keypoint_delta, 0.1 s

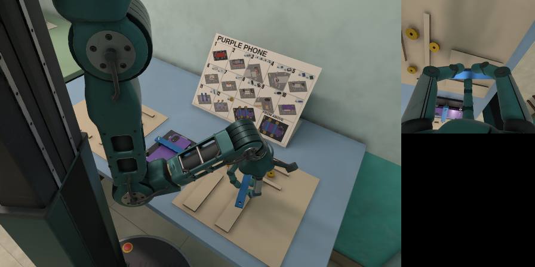R 169 636 472, 1 100 -1, -75 0 -67, 23, tips 0 -18 150, 14 8 150, -22 13 152. Base. Camera 719, 4 68 73, 100 -6 0

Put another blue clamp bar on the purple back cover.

R447501529481500498516500507t500504498i494496497m513493494 B500500500
